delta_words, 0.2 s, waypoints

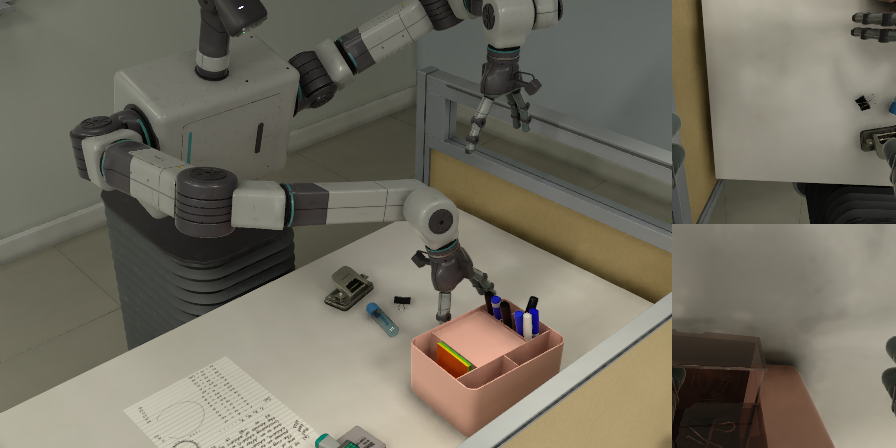R 218 984 1310, 31 95 3, 60 -22 77, 126, tips 0 -75 146, 12 74 147, -12 74 147. L 291 717 1524, 0 100 0, -76 0 -65, 126, tips 0 75 145, 12 -74 147, -12 -74 147. Camera 1797, -1 51 86, 100 2 0

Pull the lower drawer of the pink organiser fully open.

R left 12 down 3 away 18 tipaway 0t500500500i500500500m500500500 L right 0 tipaway 0
